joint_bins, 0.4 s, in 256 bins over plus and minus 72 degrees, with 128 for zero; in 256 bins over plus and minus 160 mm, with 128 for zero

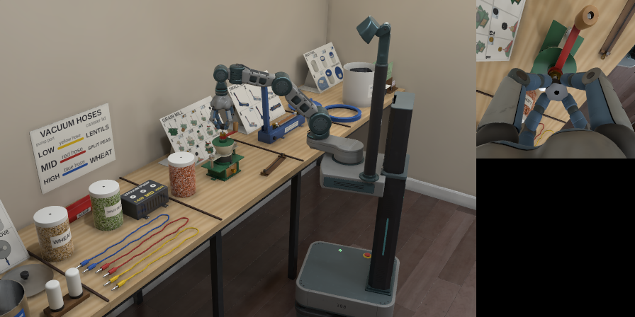R joints 14 -33 37 49 0 94 -126, 664 117 270, -1 0 -100, -82 57 0, 30, tips 0 -22 157, 24 0 157, 0 27 157, -25 0 157. Torso joints 578. Base. Camera -208 2337 1280, 30 -84 -45, -94 -33 -1

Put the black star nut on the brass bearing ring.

127 129 129 126 127 129 129 25 128 128 128 128 128 128 128 128 128 128 128 128 128 128 128 128
